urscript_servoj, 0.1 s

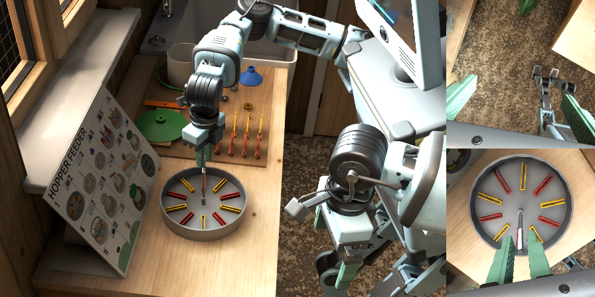R joints 125 23 -104 91 103 -82 -71, 509 -89 183, 0 1 -100, -70 -72 -1, 17. L joints 17 127 25 110 131 -94 31, 359 376 397, 0 0 -100, 0 -100 0, 110. Torso joints 457. Base. Camera 633 862 1082, -13 -73 -67, -99 15 4
servoj([2.1753, 0.4064, -1.8080, 1.5900, 1.8031, -1.4240, -1.2313]) # right
rq_move(215) # right
servoj([0.3010, 2.2110, 0.4377, 1.9121, 2.2930, -1.6435, 0.5346]) # left
rq_move(0) # left
set_torso([0.457])
set_base([0.000, 0.000, 0.0000])

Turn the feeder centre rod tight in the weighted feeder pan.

servoj([2.1438, 0.4131, -1.7593, 1.5891, 1.7740, -1.4587, -1.7449]) # right
servoj([0.3040, 2.2116, 0.4389, 1.9107, 2.2942, -1.6457, 0.5344]) # left
set_base([0.000, 0.000, 0.0001])
